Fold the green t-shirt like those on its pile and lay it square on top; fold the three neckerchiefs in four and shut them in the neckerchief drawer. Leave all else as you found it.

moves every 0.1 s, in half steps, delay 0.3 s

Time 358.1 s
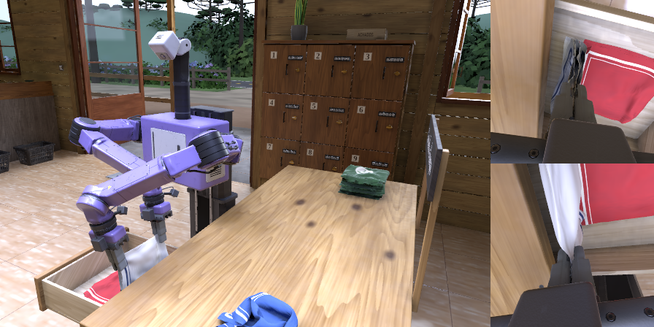C516 R431648508514598490412517544006e355565555 L412647468522597506412518543006e474559473

R454538523498500495500e451524530 L454536523498500495500
R458540520498500495500e456530528 L458540520498500495500
R460542521498500495500 L459542518497500497500
R460542519498500495500 L460544519495500496500
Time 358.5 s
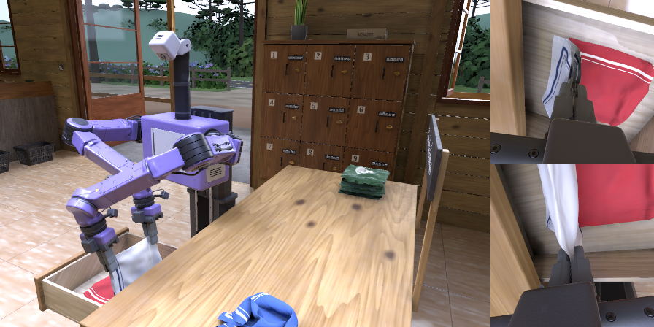C516 R423652512517598489412520544006e347567559 L403652472525597504412521543006e463562476

R460544519498500495500 L460544519495500496500
R460546519498500495500 L460544519498500495500e448542522
R462548520497500497500 L461548517498500495500e449546525
R463550518497500497500 L463550518e452550524
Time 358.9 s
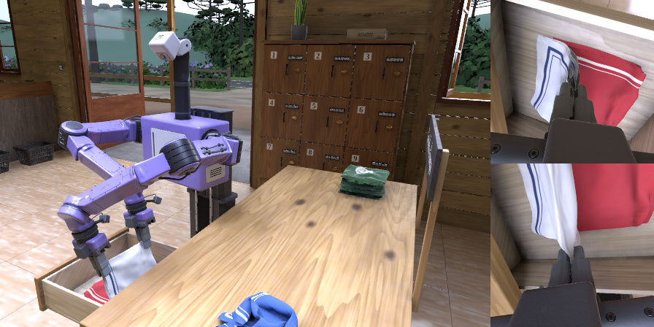C516 R417659515520597488413524543006e341572564 L397659475528596503413524542006e454566479

R463550518497500497500e470538532 L463552518497500497500
R461550517e472536531 L463550518
R463550518497500497500 L463550518
R466544517499500497500 L467544515
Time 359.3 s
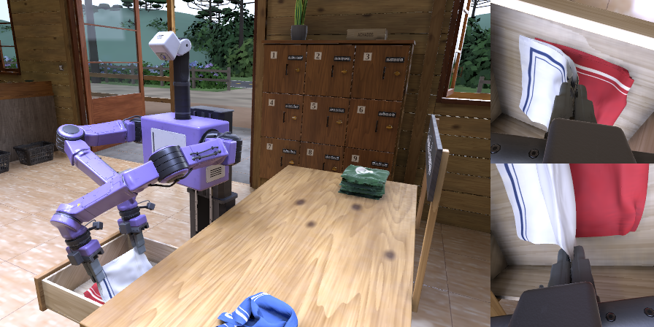C516 R411667518523596486414526543006e336577569 L391667478531595502414527542006e446574483

R471538515 L472538513
R474534512 L474534512
R477532511501500503500 L477530511
R477530511 L477530511
